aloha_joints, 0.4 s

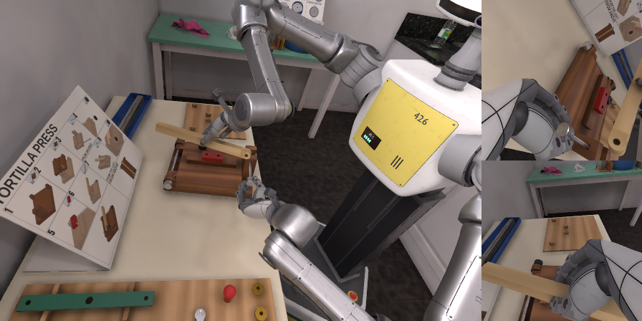R joints 101 52 -104 128 84 -100 -130, 582 -227 179, 58 -14 -80, -50 -84 -22, 19, tips 16 33 134, 25 69 135, 7 69 135, -11 47 60. L joints 37 38 -49 106 -101 45 -80, 473 -84 105, -32 -94 -9, -63 14 77, 17, tips 16 -35 134, 26 -68 135, 7 -68 135, -12 -47 60. Torso joints 686. Base. Camera 751 352 663, -34 -65 -68, -93 33 15
[0.647, 0.655, -0.855, 1.853, -1.758, 0.794, -1.403, 0.16, 0.016, -0.035, 0.134, 0.026, -0.068, 0.135, 0.007, -0.068, 0.135, -0.012, -0.047, 0.060, 1.765, 0.899, -1.813, 2.233, 1.468, -1.746, -2.265, 0.19, 0.016, 0.033, 0.134, 0.025, 0.069, 0.135, 0.007, 0.069, 0.135, -0.011, 0.047, 0.060, 0.686, 0.000, 0.000, 0.000]

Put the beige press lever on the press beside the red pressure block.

[0.648, 0.655, -0.855, 1.853, -1.760, 0.794, -1.400, 0.02, 0.015, -0.051, 0.129, 0.025, -0.061, 0.132, 0.007, -0.058, 0.131, -0.012, -0.047, 0.060, 1.828, 0.863, -1.963, 2.279, 1.466, -1.742, -2.448, 0.04, 0.017, 0.060, 0.124, 0.024, 0.055, 0.130, 0.006, 0.054, 0.129, -0.011, 0.046, 0.060, 0.686, 0.000, 0.000, 0.000]
